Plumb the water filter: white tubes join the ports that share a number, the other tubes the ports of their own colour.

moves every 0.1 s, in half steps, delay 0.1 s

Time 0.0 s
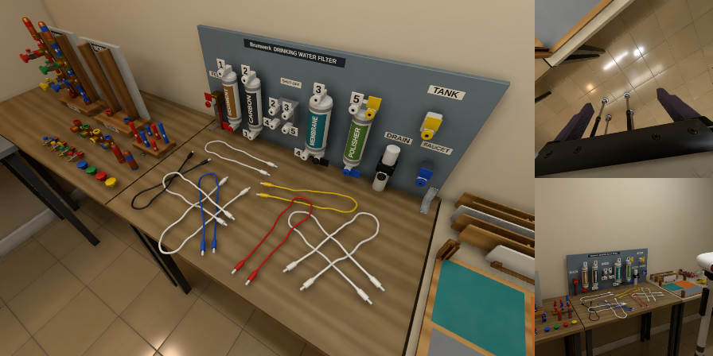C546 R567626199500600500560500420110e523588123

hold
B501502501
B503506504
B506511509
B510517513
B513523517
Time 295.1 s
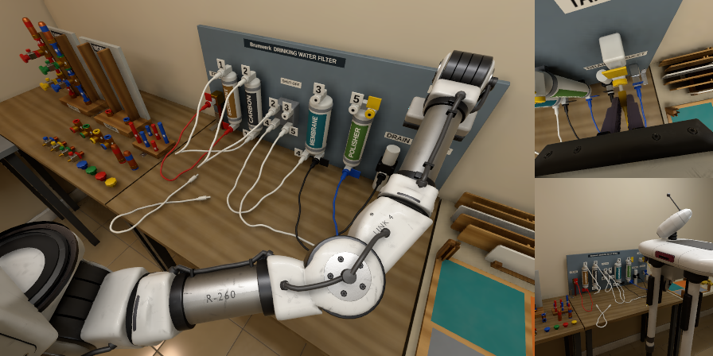C546 R584600371525588539584500446012e515582284

hold
hold
hold
R508502512
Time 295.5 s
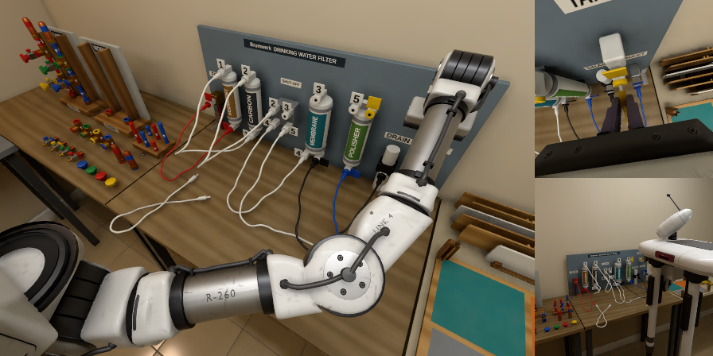C546 R584600371525588539584500446012e515582284

R515502523
R521502530
R522502533
R524502533
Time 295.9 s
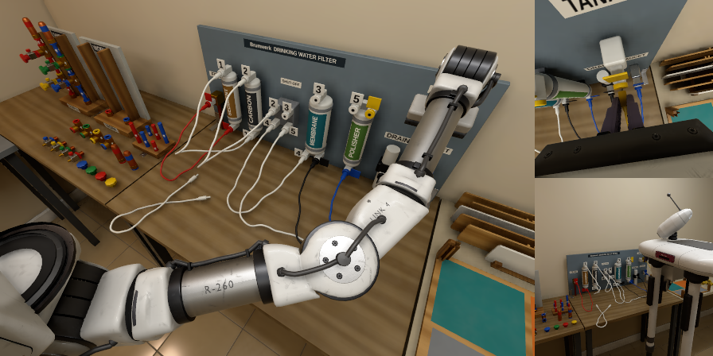C546 R585599373523590538584501446012e515580288

hold
R513502517
R507502509
R503502503
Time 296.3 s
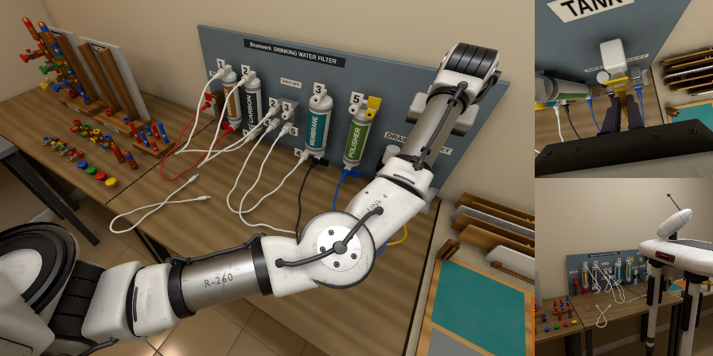C546 R586600374523590537584501446012e514579291

R499502498
hold
hold
hold
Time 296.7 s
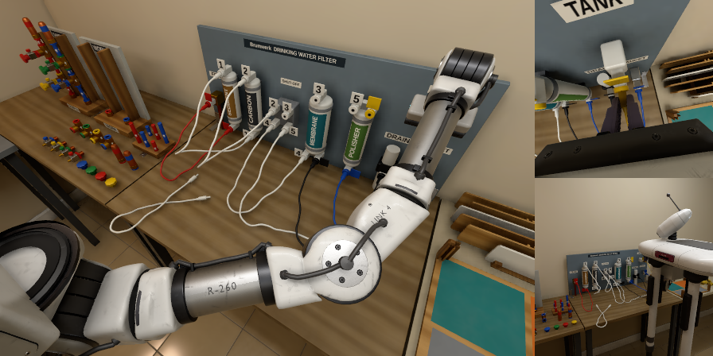C546 R586600374526588540584500446012e515581287

hold
R499502498500500500513
hold
hold
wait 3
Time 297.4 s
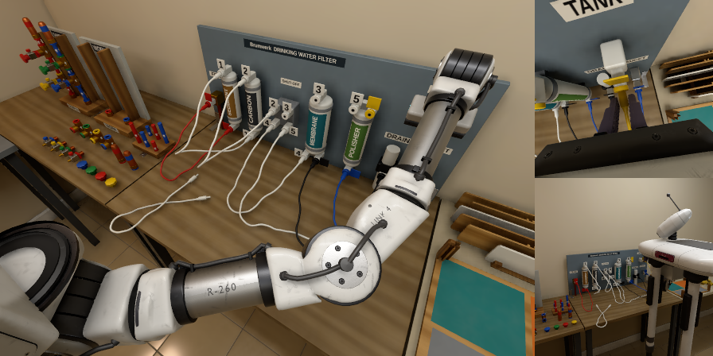C546 R586600373526588540584500446024e515582287

R490486494500496500500
R475464484502486499500e503482472
R449454475502468499500
R424468467502448499500
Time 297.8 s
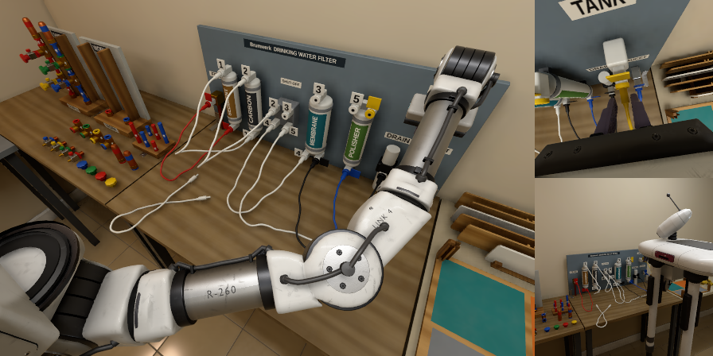C546 R584597372524588541586500449025e515581285

R405498466502432501500
R399526464502426501500
R398544460501426502500
R399554457501428502500e493562446
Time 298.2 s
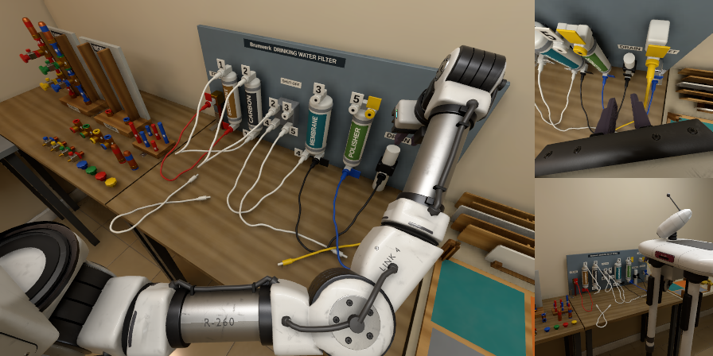C546 R567595365506587548599499488025e516586272

R400562455499430502500e491560453
R400568455499430502500e489562461
R402572454496430501500e486560464
R404572452498430501500e487530454
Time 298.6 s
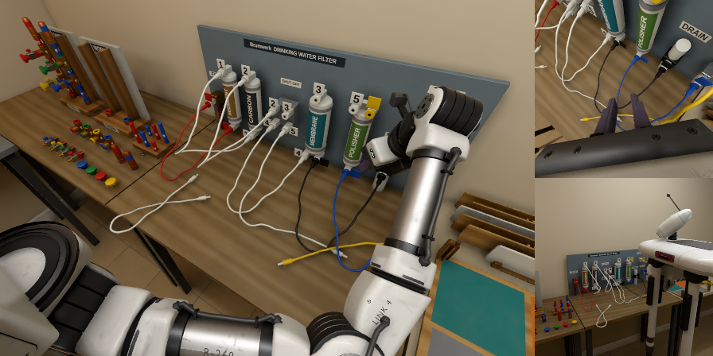C546 R547606356484587546594499535025e514599262

R405574449498432501500e486506444
R407574449498432501500e487496445
R408574451498432501500e486506458
R409576450498430501500e485508463
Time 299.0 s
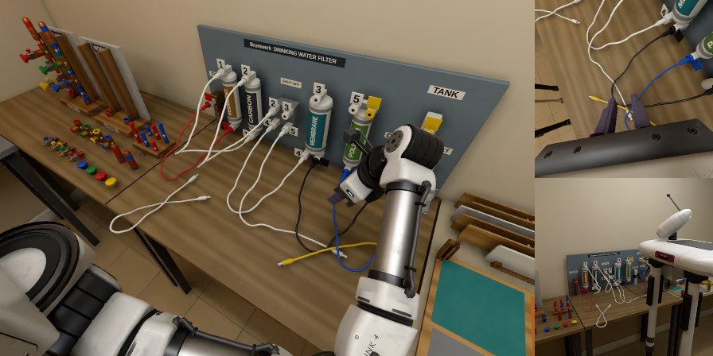C546 R528621346466588532568499574025e511603252

R414576451499430502500e490498472
R420578452498430501500e493488475
R429582455498430501500e496494487
R442582462500430500500e502486499
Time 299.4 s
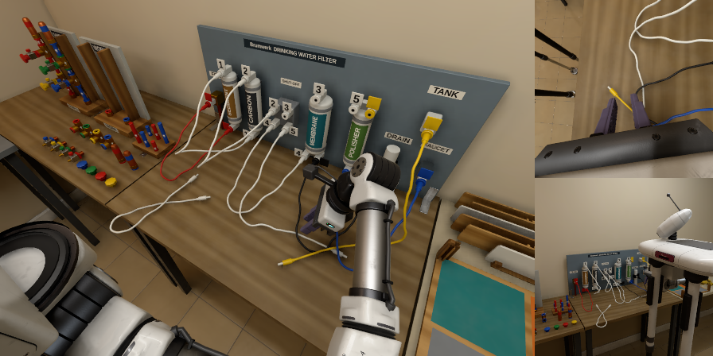C546 R511636337455589512526500597025e509603245

R461574471501440502500e505494509
R479560483500454500500
R492538492500472500500
R498518499500486500500
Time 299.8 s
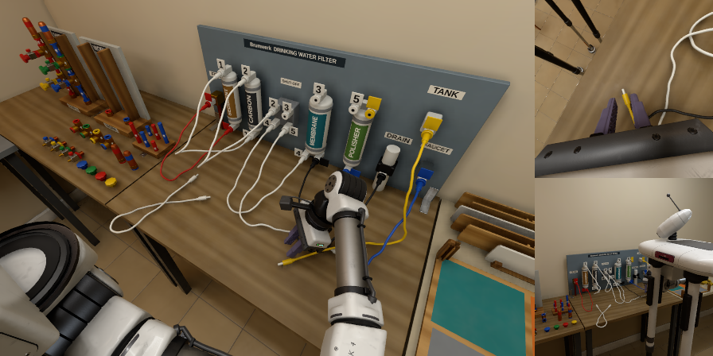C546 R503651330454589493485500599025e509602246

hold
hold
hold
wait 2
R502518501500498500500
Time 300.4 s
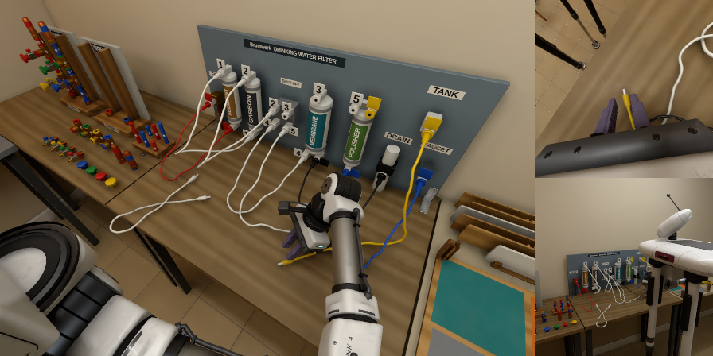C546 R502653330455589490479500598025e510603247

R504538501500494500500
R504554501
R502556501e498520507
R500550500
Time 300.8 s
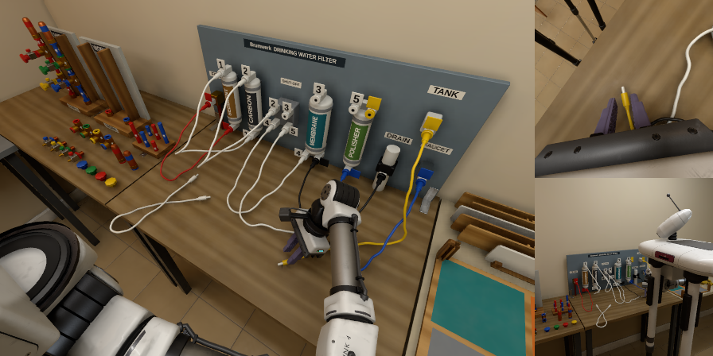C546 R503661330455588489476500597025e509607248

R500540500499498498500
R500524500
hold
hold
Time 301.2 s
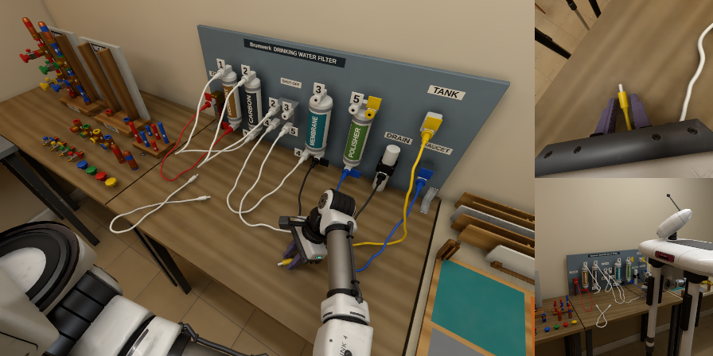C546 R503668331455589488475500597025e509610249

hold
hold
R500500500500500500475
hold
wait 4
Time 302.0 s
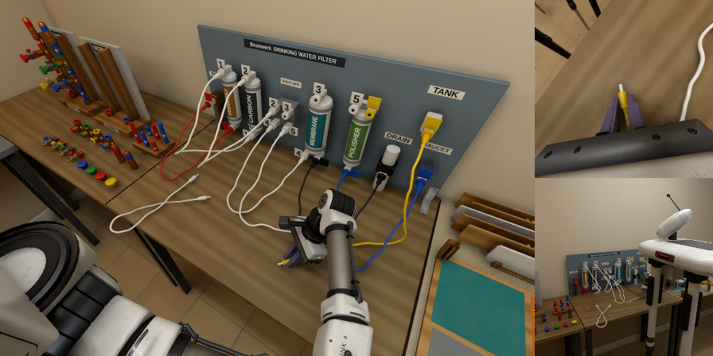C546 R503668331455589488475500597012e509610249

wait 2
R501488487501500502500
R503468466499496504500
R515450436499492504500e493446452
R530446407497490505500e489420439
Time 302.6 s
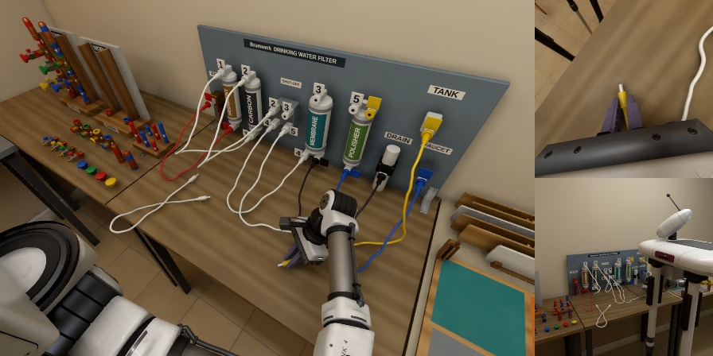C546 R503665328454588488475500597012e508609247

R551448391499490504500e481404431
R565452389e477416438
R576446400498500501500e476412453
R580438415498510501500e478426465
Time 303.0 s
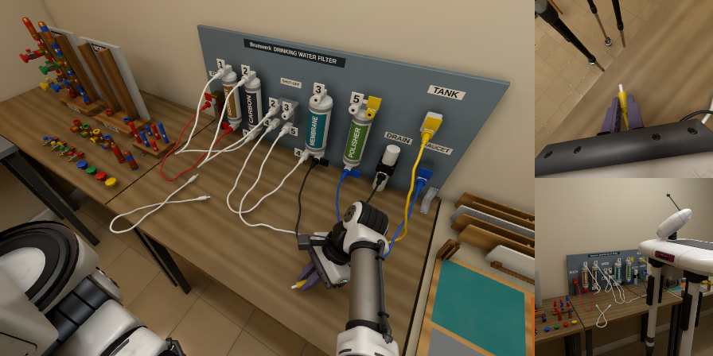C546 R512655308453587485469499595012e505592234

R585422439498522501500e485426483
R583416462500536500500e489428497
R580404488499546498500e497434511
R571400509499556498500e497446513
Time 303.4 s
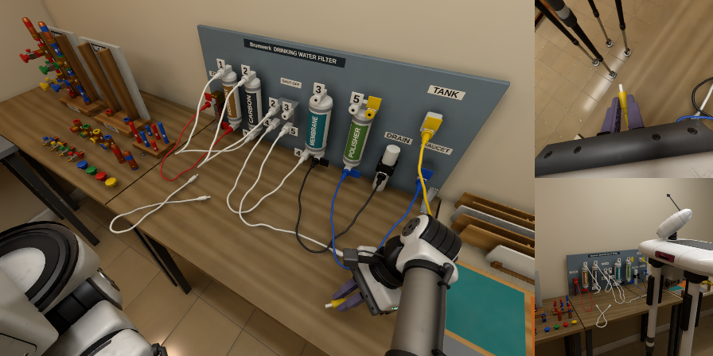C546 R529641295451587491482500598012e501577230

R560402529500562500500e501458518
R552406544500566500500e501458520
R544410554500566500500e500470516
R537414560500568500500
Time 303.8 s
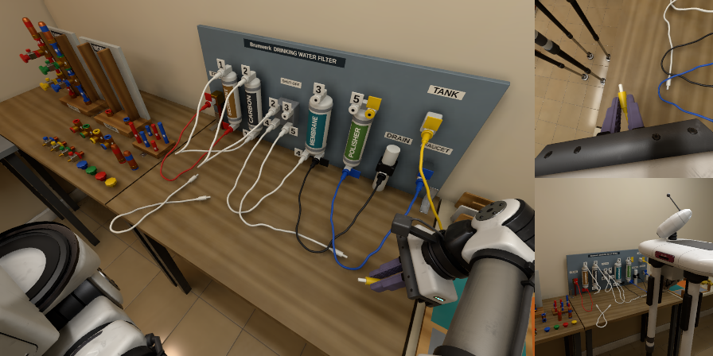C546 R542621300452587512523500597012e501567233

R533420568500570500500
R529424573499572498500e498478509
R524432580499572498500e502494506
R520440586500572500500e502496506
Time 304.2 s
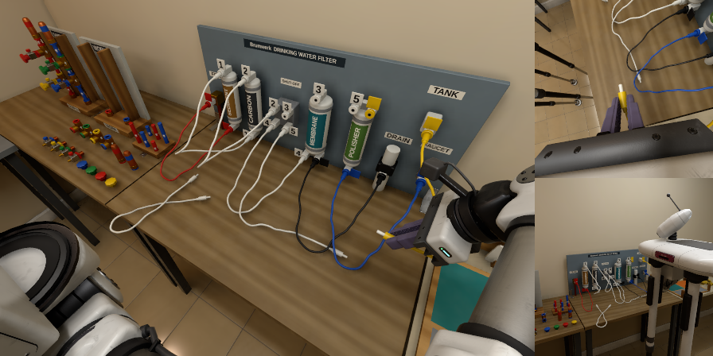C546 R548604313463587532566500575012e501562236

R515450591502572499500e505496509
R508456597500570500500e502484516
R504466603500570500500e501480520
R499476608499570498500e509484531
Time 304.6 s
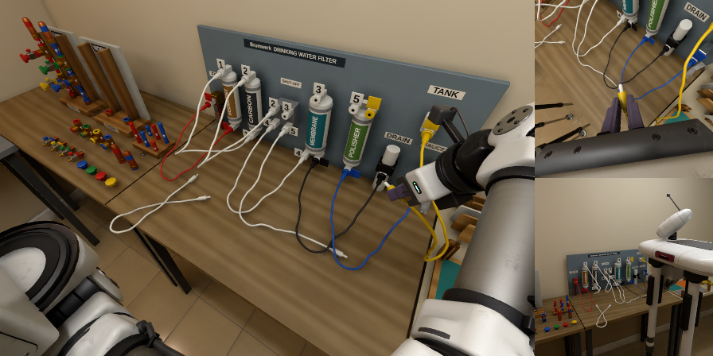C546 R551593331482587546594500535012e502560238

R495488609501568498500e515494537
R490496613501566498500e520496550
R486504614500564500500e524500566
R484512616500562500500e527500582
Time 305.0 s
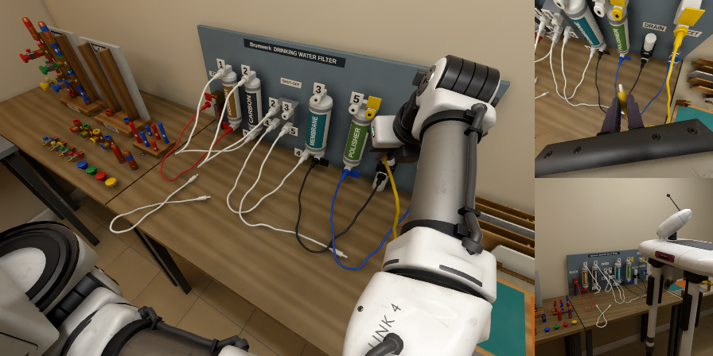C546 R550590353506587549599500489012e504558246

R489520617502556499500e529508596
R497526617501546498500e523504606
R507528602500534500500e513500600
R517520576500518500500
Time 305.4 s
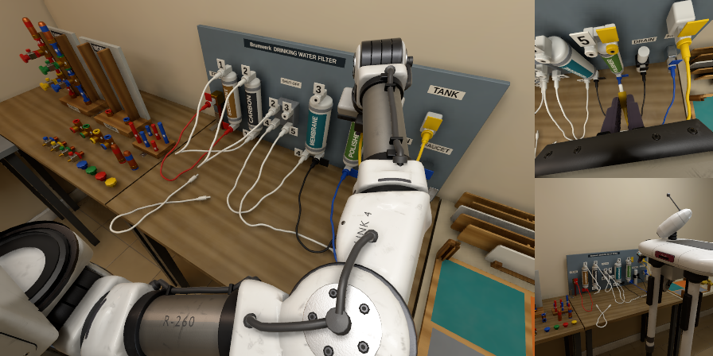C546 R548593376523587544588500453012e510559265

R518510543500508500500
R513504515
hold
hold
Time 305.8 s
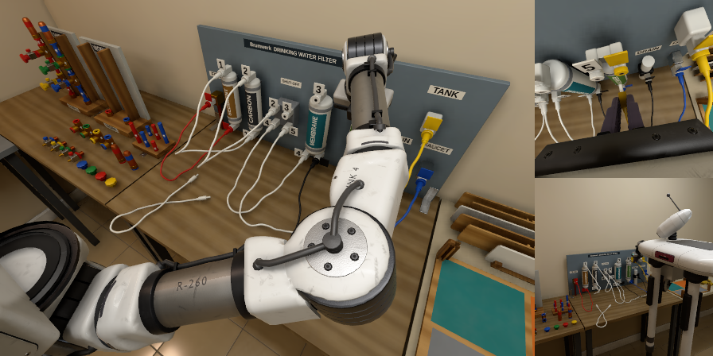C546 R550596387527587541584500446012e511559276

hold
R500500500
hold
hold
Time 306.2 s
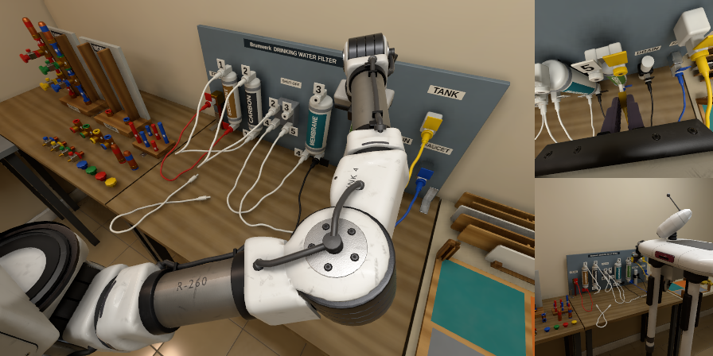C546 R550596387527587541584500446012e511559276

hold
hold
R507500502
R512500507
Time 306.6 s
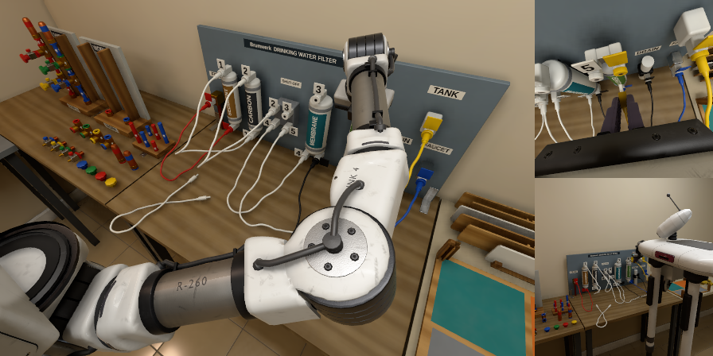C546 R550596387527587541584500446012e511559276

R515500510
R512500513
R510500512
R505500511
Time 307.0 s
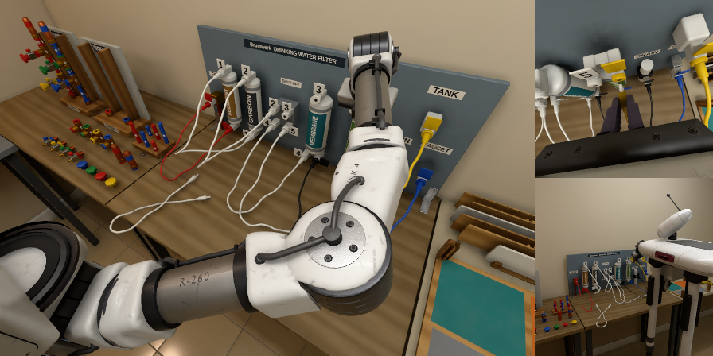C546 R553596389527587541584500446012e511560279

R507500509
R507500509
hold
hold
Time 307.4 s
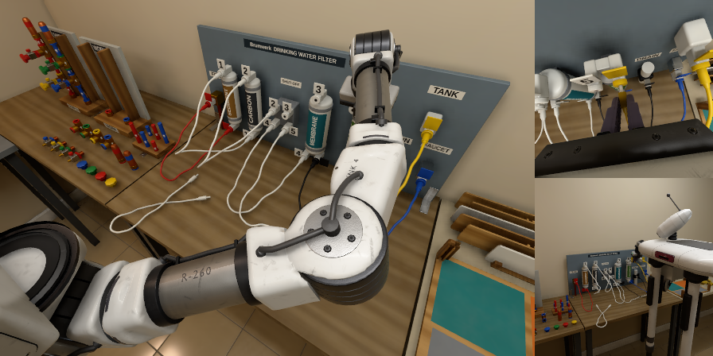C546 R554596391527587541584500446012e511561281

hold
R507500510
R512500520
R518500526e498500530
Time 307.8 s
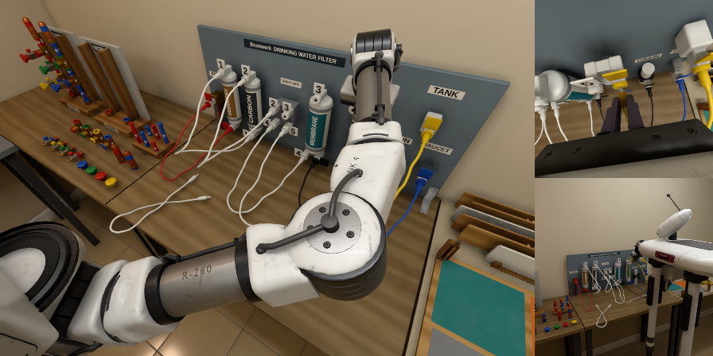C546 R555596392526587541584500446012e511561282

R518502528e498500530
R517502524
hold
R511502516
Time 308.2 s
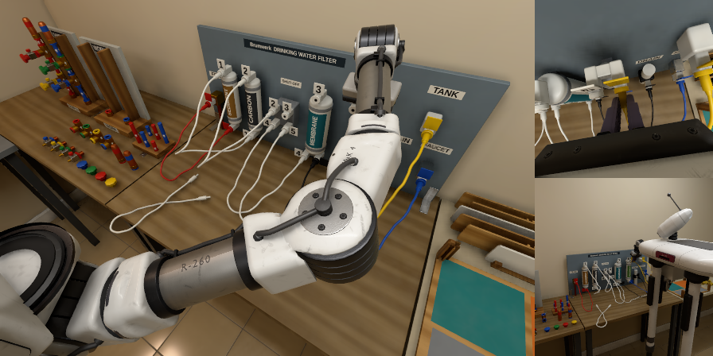C546 R556596393525589539584500446012e511561287

R504502505
R500502500
R497502497
hold
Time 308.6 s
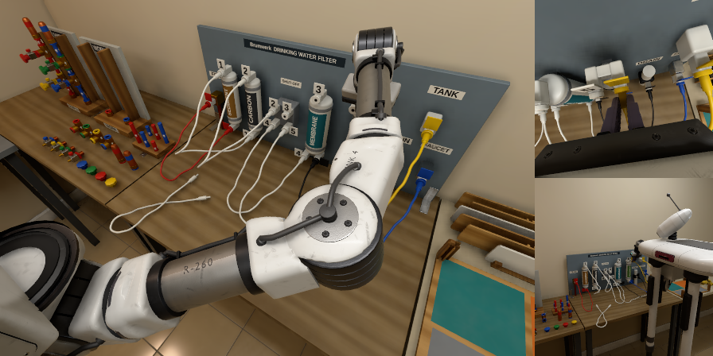C546 R556596393527587541584500446012e511561285

hold
hold
hold
R497500497498500501520
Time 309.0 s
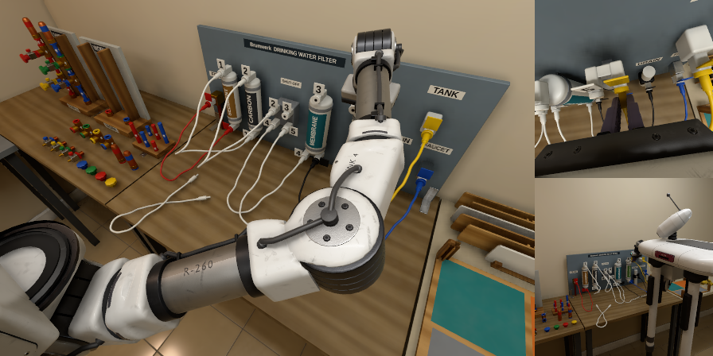C546 R556596393527587542584500446012e511561284

hold
hold
hold
hold
R500500500
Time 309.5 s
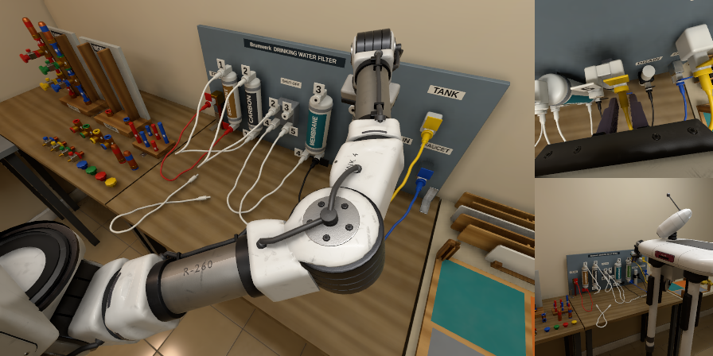C546 R555596393527587541584500446028e511561284

R498496499
R483478490500504500500
R463460479501510502500
R431472469499526502500e494480471
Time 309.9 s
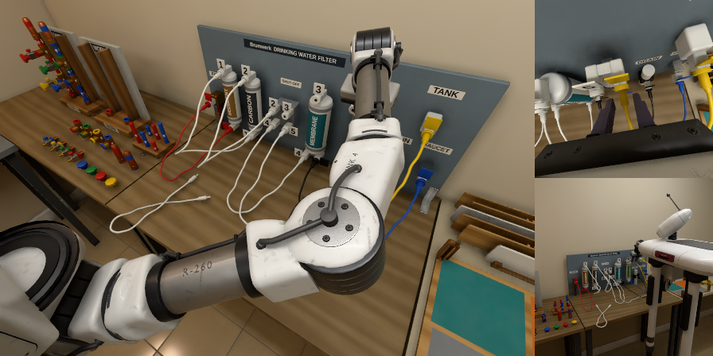C546 R554595392527587541584500445032e511560283

R405502464495540504500e499498475
R398540460493548506500e502506479
R405566456492550508500e506518486
R411584450492550510500e512534490
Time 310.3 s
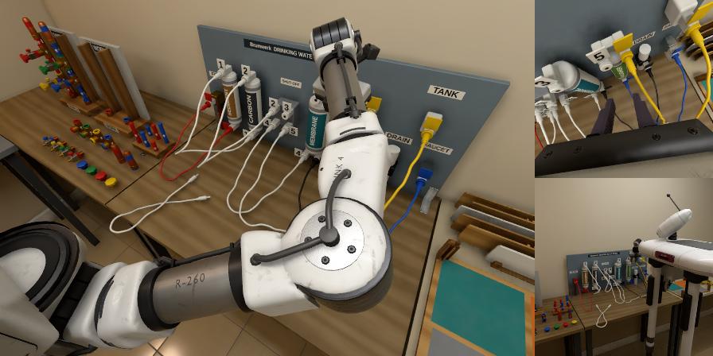C546 R538594385534589532568500427032e510558277

R414592451494546510500e511534495
R418594450495546512500e507524496
R419596448495546512500e506520498
R421596447495546512500e507524502
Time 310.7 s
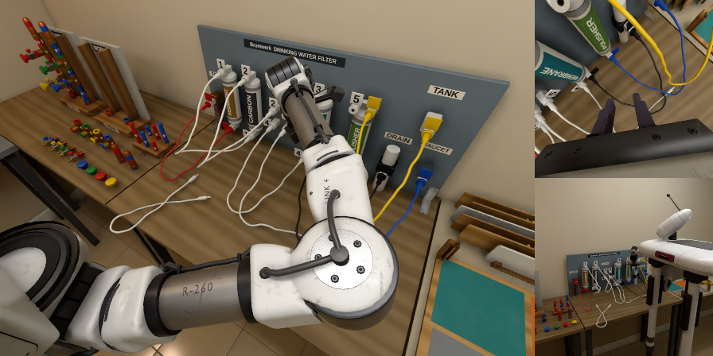C546 R521611375536592516541500409032e512563276

R422596449497544513500e508530500
R423598449497546513500e509534502
R426598450499548513500
R434600458499548511500
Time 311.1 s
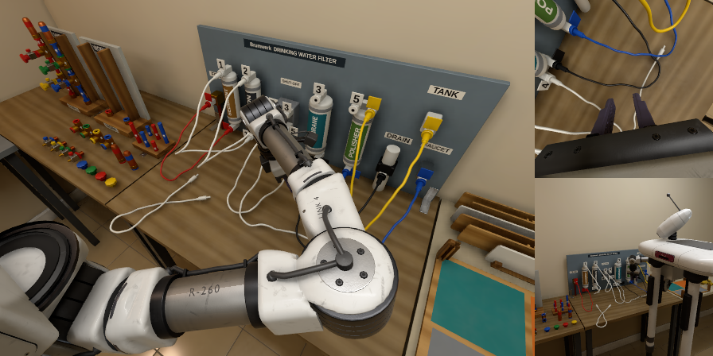C546 R505631364531595504511500401032e514569276

R447598467500544508500
R464582477502536506500e505542511
R482560486501526504500
R495530495501514502500
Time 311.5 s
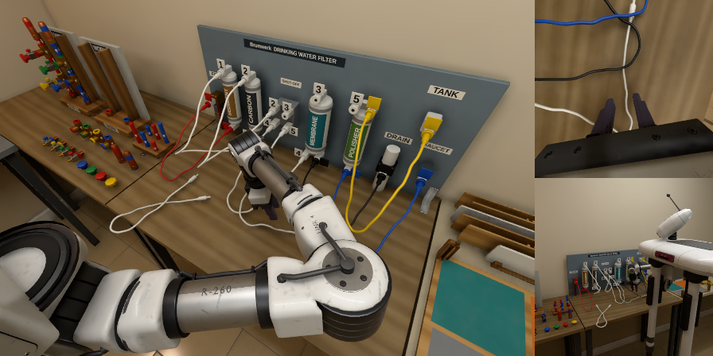C546 R494650357525597495480500402032e515579278

R500512500
hold
hold
hold
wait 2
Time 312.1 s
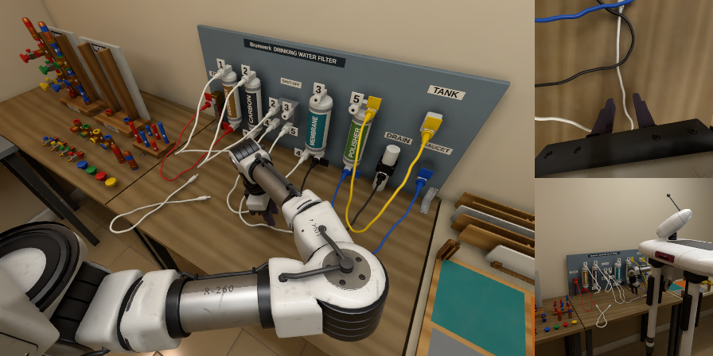C546 R494654357524597494474500403032e515581279

R500498500
hold
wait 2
R502520501500508500500
R502540501500514500500
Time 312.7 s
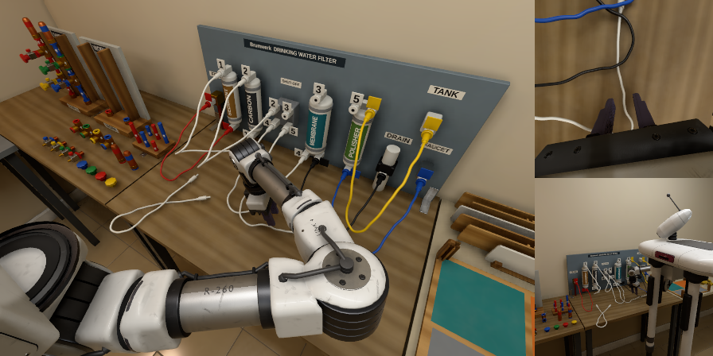C546 R494654357524597494474500403032e515581278

R503556503500518500500
R503558503500518500500
R502552499500512500500e501528512
R500540500500506500500e503516510
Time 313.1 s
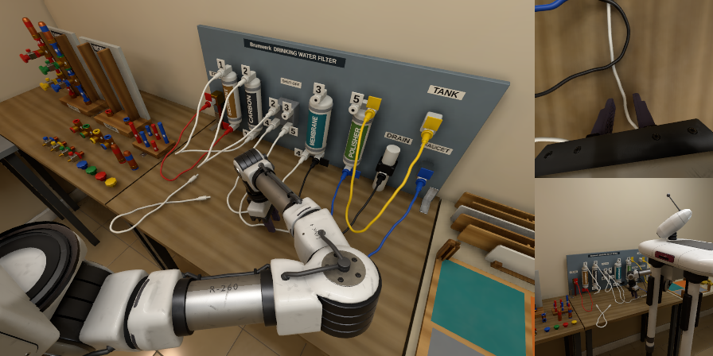C546 R494665357523597491463500407032e516587281

R498522501
R500510500
hold
hold
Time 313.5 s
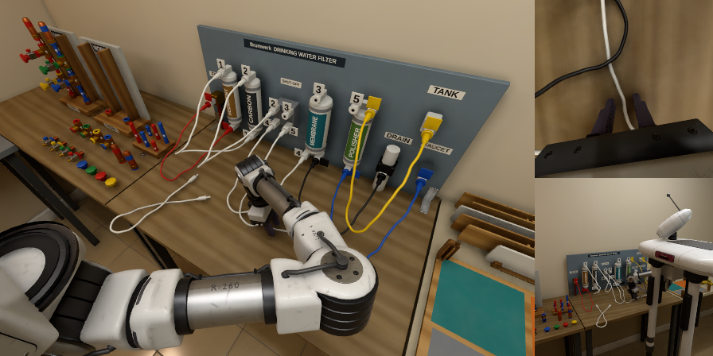C546 R494669357523597490461500408032e516590282

R502502499500500500468
hold
hold
hold
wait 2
